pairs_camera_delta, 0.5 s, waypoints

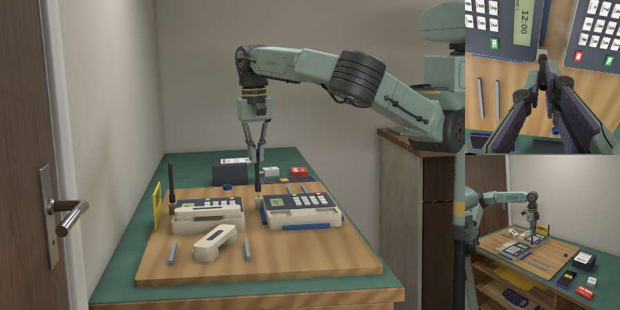R 62 0 1523, 5 98 18, -98 8 -16, 7. Base. Camera 436, -5 -98 -18

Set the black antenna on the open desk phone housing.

position x=+1 y=+6 z=+1 rotation rx=-0.1 ry=+0.1 rz=-0.2 grip=-7
